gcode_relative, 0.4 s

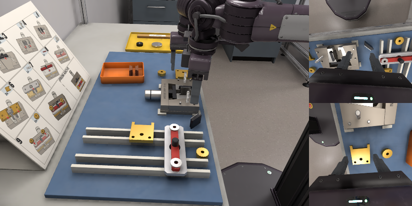R 417 -141 50, 0 0 -100, 100 1 0, 70. L 403 103 100, 0 -1 -100, 18 98 -1, 52. Base. Camera 490 641 450, 3 -81 -59, -100 -5 2

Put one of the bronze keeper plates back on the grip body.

T1 G91 G1 X-0.2 Y-0.4 Z-0.5
T2 G91 G1 X-4.4 Y27.7 Z-22.0 A0.3 B0.1 C-28.5 S51.9
